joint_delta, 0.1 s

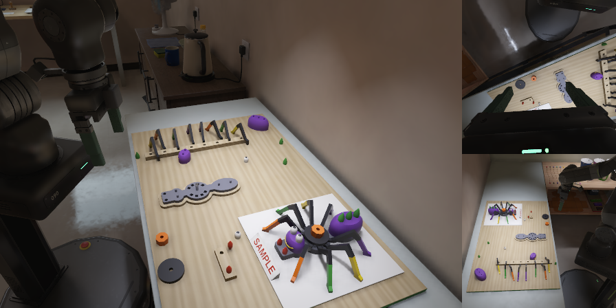R joints 7 11 109 1 56 -19, 383 -99 1070, 7 1 -100, -20 98 0, 110. Torso joints 503. Base. Camera 708 -548 1399, -14 81 -57, 98 19 2

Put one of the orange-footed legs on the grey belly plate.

R419510485502494565500 B500500500
